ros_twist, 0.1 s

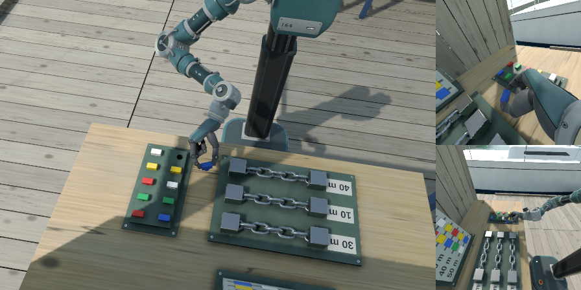R 536 -211 108, 71 30 -63, 40 -92 1, 16, tips 15 25 124, 16 68 125, 6 44 63, -10 42 57, -22 42 51. Base. Camera 1002 -150 986, -52 -3 -85, -14 99 5

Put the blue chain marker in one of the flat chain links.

twist: {linear: {x: 0.136, y: 0.229, z: 0.002}, angular: {x: 0.03, y: -0.06, z: 0.98}}
gripper: {position: 0.001}
thumb: {thumb_x: 0.000, thumb_y: 0.000, thumb_z: 0.000}
index: {index_x: 0.000, index_y: 0.000, index_z: 0.000}
middle: {middle_x: 0.000, middle_y: 0.000, middle_z: 0.000}
ring: {ring_x: 0.000, ring_y: 0.000, ring_z: 0.000}
little: {little_x: 0.000, little_y: 0.000, little_z: 0.000}
cmd_vel: {linear: {x: 0.000, y: 0.000}, angular: {z: 0.00}}
